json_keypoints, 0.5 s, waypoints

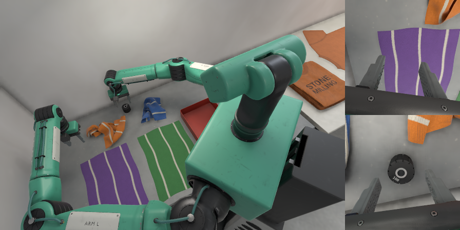R 780 -137 77, 0 -1 -100, 61 79 0, 71. L 712 219 215, 0 0 -100, -68 -73 0, 55. Base. Camera 51 301 957, 37 -46 -80, -85 -53 -9
{"right": {"points": [779.5, -136.3, 196.8, 751.8, -173.3, 77.0, 807.5, -100.8, 76.6]}, "left": {"points": [712.0, 218.7, 335.0, 686.8, 191.3, 214.9, 737.9, 246.2, 215.1]}, "base": [0.0, 0.0, 0.000]}

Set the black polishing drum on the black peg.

{"right": {"points": [778.9, -138.7, 194.8, 751.3, -175.7, 75.0, 806.9, -103.2, 74.6]}, "left": {"points": [711.9, 218.6, 335.0, 686.5, 191.1, 214.9, 738.0, 246.4, 215.2]}, "base": [0.2, 0.0, 0.000]}
